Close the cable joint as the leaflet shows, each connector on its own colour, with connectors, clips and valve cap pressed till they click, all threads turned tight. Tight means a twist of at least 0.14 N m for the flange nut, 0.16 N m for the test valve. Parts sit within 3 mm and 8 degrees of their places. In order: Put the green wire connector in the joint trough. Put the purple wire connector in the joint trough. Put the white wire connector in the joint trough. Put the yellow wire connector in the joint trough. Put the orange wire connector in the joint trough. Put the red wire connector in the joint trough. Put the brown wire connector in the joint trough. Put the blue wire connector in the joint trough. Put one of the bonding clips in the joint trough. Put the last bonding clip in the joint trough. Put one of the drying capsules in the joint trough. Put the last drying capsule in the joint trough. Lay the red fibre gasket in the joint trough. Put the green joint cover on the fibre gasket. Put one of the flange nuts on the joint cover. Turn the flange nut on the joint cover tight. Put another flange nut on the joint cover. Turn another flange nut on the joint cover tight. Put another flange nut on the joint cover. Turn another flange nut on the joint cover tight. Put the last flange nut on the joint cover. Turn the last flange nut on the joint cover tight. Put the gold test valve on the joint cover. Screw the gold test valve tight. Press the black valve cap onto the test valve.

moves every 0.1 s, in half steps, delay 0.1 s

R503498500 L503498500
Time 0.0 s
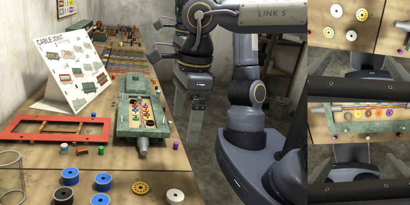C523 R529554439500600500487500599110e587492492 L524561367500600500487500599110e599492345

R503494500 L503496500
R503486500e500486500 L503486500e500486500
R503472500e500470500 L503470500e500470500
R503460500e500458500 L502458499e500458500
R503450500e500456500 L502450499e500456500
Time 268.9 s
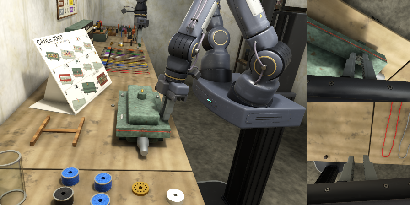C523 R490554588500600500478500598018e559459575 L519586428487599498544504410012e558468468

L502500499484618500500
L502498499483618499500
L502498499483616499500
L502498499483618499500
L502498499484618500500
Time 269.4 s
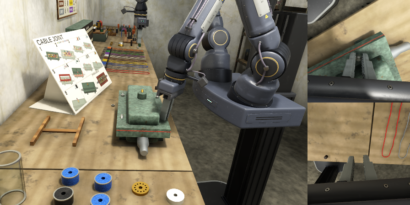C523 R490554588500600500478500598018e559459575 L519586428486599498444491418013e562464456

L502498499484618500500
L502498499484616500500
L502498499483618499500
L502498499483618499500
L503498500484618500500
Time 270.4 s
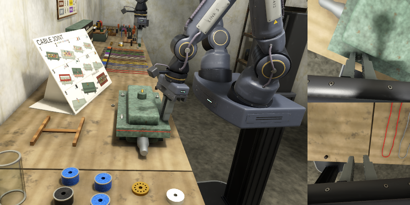C523 R490553587500600500478500598018e559459575 L519586428486599499465496594013e569462433

L503498500485616497500
L503498500483616499500
L502498499484616500500
L502500499483618499500
L502500499483616499500
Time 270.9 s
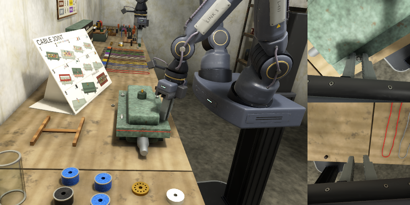C523 R490553587500600500478500598018e559459575 L519586428487599500565509575013e572464423

L502500499483616502500
L502500499484618500500
L502498499483618499500
L502498499482618500500
L502500499483618502500
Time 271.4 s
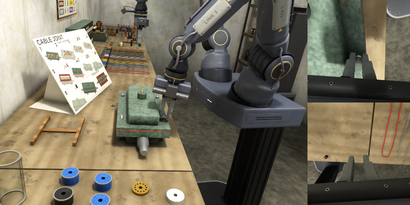C523 R490554587500600500478500598018e559459575 L519586428487599499597512478013e574467415

L502500499484620500500
L502500499486616499500
L502500499484612500510
L503500500489572499505
L506500500494528500500
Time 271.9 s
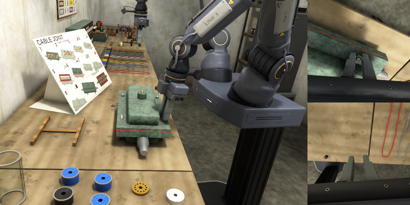C523 R490553587500600500478500598018e559459575 L519586428486599499531503405013e576470408

hold
hold
hold
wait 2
L504490502504478502500
L504482502508450501500
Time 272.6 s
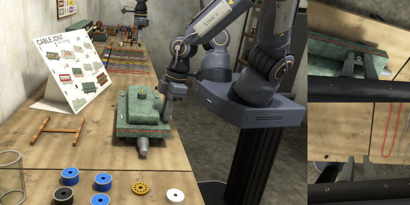C523 R490553587500600500478500598018e559459575 L520587428486599498527502404018e576470408

L506484500511418501500
L503492497514398501500
L502496499517386501500
L502498499517384501500
L502498499516384500500
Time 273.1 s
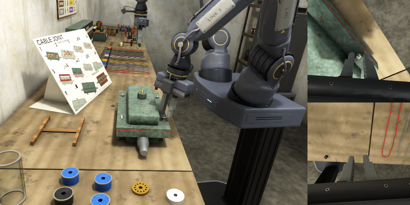C523 R490553587500600500478500598018e559459575 L520584428486599499584511447018e577467412

L503498500516384500500
L501498502515386503500
L503500500515384503500
L503500500517386501500
L503500500516386500500
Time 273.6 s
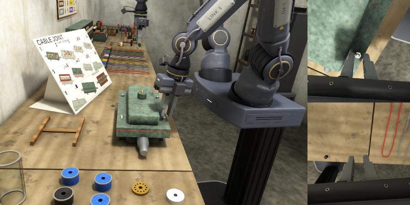C523 R490553587500600500478500598018e559459575 L520584428486599499586513549018e576464419

L500498500516384500500
L500498500515384503500e490492538
L502498499515384503500
L503500500517386501500
L503500500517384501500
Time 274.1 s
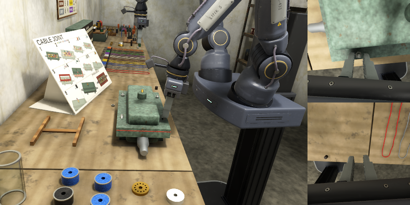C523 R490554587500600500478500598018e559459575 L520584428486599499501501600018e574462427

L503500500517386501500
L503498500517386501500
L502498499516386500500
L502498499514384501500
L502500499515386503500
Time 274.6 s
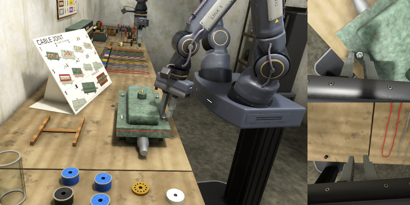C523 R490553587500600500478500598018e559459575 L520584428486599499414488549018e571460436

L503500500515384503500
L503500500517384501500
L503498500517386501500
L502498499517386501500
L502498499515386503500
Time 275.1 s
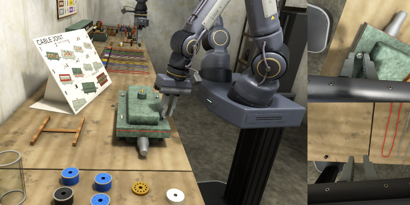C523 R490554587500600500478500598018e559459575 L520584428486599499416488448018e568461447

L503500500514386501500
L506502500516386500500
L504502499515392503500
L502504499511418501500
L500506500508446501500
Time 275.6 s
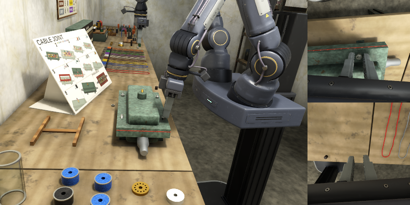C523 R490554588500600500478500598018e559459575 L520584428486599499502499400018e564463460

L500510500503476500500
L502512499
L499508498
L497502497500500500492
hold
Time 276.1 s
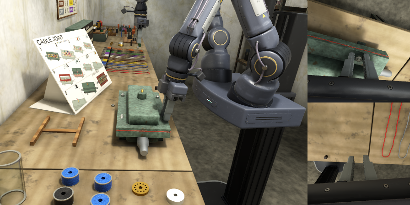C523 R490554588500600500478500598018e559459575 L520586428486599498527502404018e560466463

L500498497
hold
hold
hold
hold
L502498499493548501500
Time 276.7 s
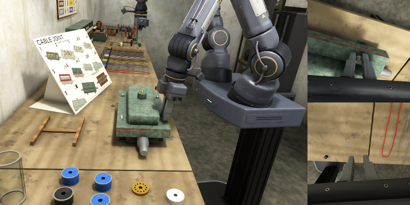C523 R490554588500600500478500598018e559459575 L519586428487599499527502404012e560466463

L502498499487596500500
L502498499484616500500
L502498499484620500500
L502498499483618499500
L502498499483618499500
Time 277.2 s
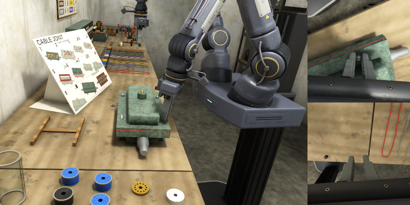C523 R490554587500600500478500598018e559459575 L519587428486599499453492412013e563463453

L502498499483618499500
L502498499484620500500
L503498500484620500500
L503498500484616500500
L503498500483616499500
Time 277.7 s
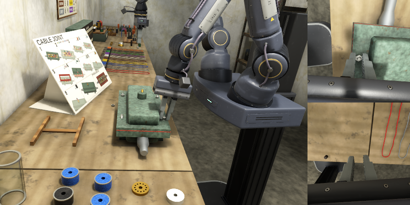C523 R490554587500600500478500598018e559459575 L519586428486599499401486501013e567462441

L503498500483616499500
L503498500485616497500
L503498500485618497500
L503498500486616499500
L503500500484618500500
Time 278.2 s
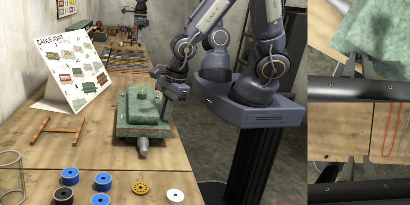C523 R490554587500600500478500598018e559459575 L519586428487599499454495589012e570462431

L503500500483618499500
L503498500483618499500
L503498500483616499500
L503498500483620499500
L502498499483618499500
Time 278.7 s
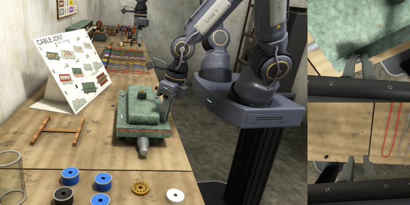C523 R490554587500600500478500598018e559459575 L519586428486599499556508582013e572464422

L502498499483618499500
L502498499484616500500
L502498499484616500500
L502498499484616500500
L502498499483618502500
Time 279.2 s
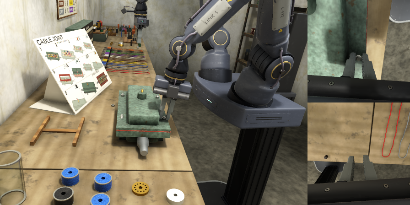C523 R490553587500600500478500598018e559459575 L519586428487599499599513489013e574467414

L502500499483618502500
L502500499483616499500
L502500499483618499500
L502500499486608499505
L504500499490570501500
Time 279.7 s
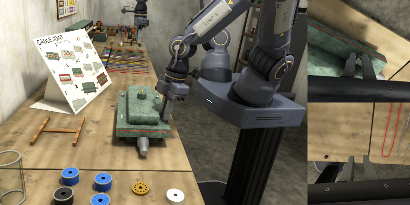C523 R490553587500600500478500598018e559459575 L519586428486599499536504407012e576470407

hold
hold
hold
L503498500500500500500
hold
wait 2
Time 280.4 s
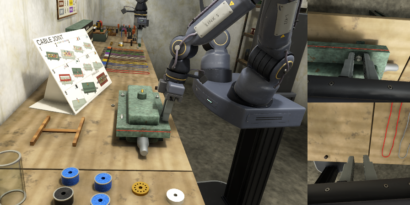C523 R490553587500600500478500598018e559459575 L520586428486599499506499400017e576471405

L504490502503476500500
L507482502507450499500
L506484500511420501500
L502490499514398501500
L500496500515386503500
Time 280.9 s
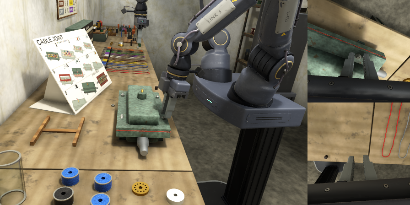C523 R490553587500600500478500598018e559459575 L520584428486599498547505412017e578469408

L500498500515384503500
L503500500517384501500
L502498499517384501500
L502498499517384501500
L501498502517384501500
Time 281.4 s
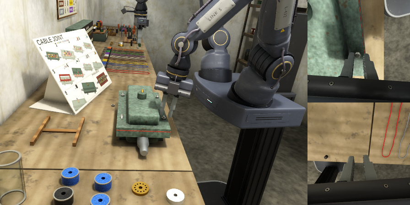C523 R490553587500600500478500598018e559459575 L520584428486599499599514498017e577466414

L503500500517384501500
L503500500516384500500
L503498500514384501500
L502498499514386501500
L503498500517384501500
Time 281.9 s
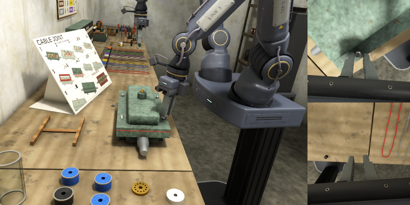C523 R490553587500600500478500598018e559459575 L520584428486599499550508586017e575463420

L503500500517386501500
L503500500517384501500
L502500499515384503500
L500498500515386503500
L503498500517386501500
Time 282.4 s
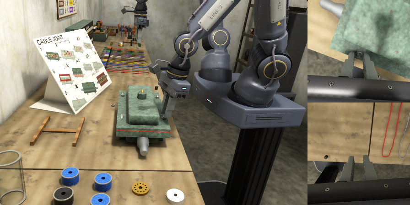C523 R490553587500600500478500598018e559459575 L520584428486599499450494586017e573461428

L503498500517384501500
L503500500516384500500
L502500499516386500500
L502500499515384503500
L502498499515384503500
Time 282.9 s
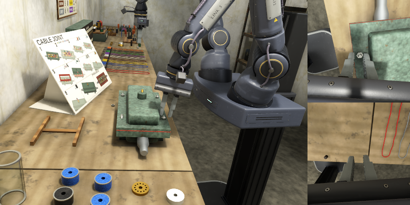C523 R490554587500600500478500598018e559459575 L520584428486599499401486498017e571460437

L503498500515386503500
L503500500517386501500
L503500500517386501500
L502500499517384501500
L504502499514392501500
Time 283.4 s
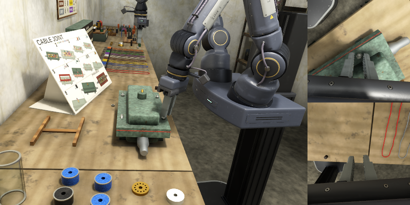C523 R490554587500600500478500598018e559459575 L520584428486599499454493412017e568461449

L504506499511418501500
L502508499507448502500
L500510500503474500500
L499512498
L497508500
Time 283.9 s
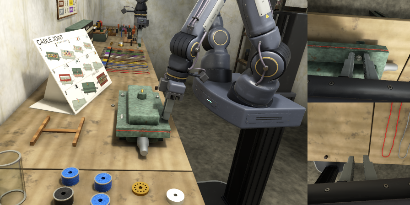C523 R490554587500600500478500598018e559459575 L520586428486599498507499400017e564463456

L499500498500502500492
L499498498
L500498500
hold
hold
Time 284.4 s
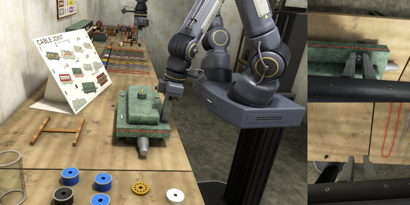C523 R490554588500600500478500598018e559459575 L519586428487599498506499400013e562464457

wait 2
L502498499494546500500
L502500499489592499500
L502500499484616500500
L502498499484616500500
L502498499484616500500
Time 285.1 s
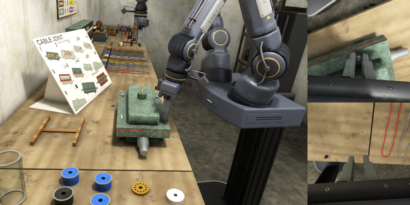C523 R490553588500600500478500598018e559459575 L519587428486599499455493411013e564463450

L502498499484614500500
L502498499484614500500
L502498499483616499500
L502498499483614499500
L502498499484616500500
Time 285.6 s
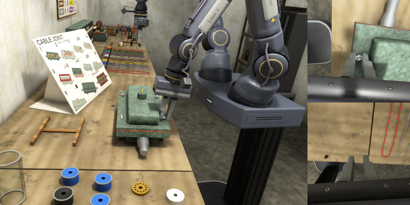C523 R490554587500600500478500598018e559459575 L519587428486599499401486496013e567462439

L502498499484612500500
L502498499484614500500
L502498499483614499500
L502498499483614499500
L502498499483614499500
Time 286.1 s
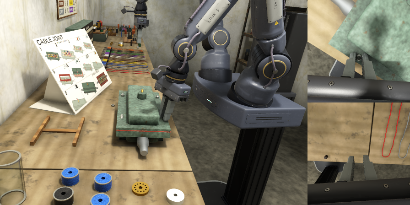C523 R490553587500600500478500598018e559459575 L519587428486599499448494585012e570463429

L502498499486616499500
L502500499486616499500
L502500499483614499494
L502500499482616500494
L502500499484616500494
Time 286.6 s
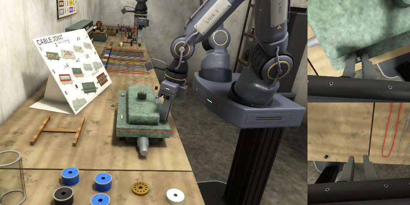C523 R490553587500600500478500598018e559459575 L519586428487599499548507588013e572465420

L502500499484614500500
L502500499482616500500
L502500499482614500500
L502500499484614500500
L502500499484616500500
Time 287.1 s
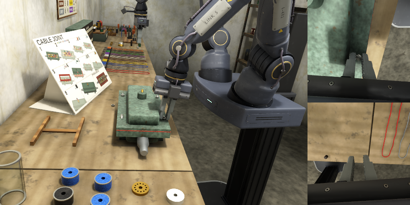C523 R490554587500600500478500598018e559459575 L519586428487599499599513501012e574467413

L502500499484614500500
L502500499486598499500
L502500499489578499500
L502500499490562501500
L502500499493548501500
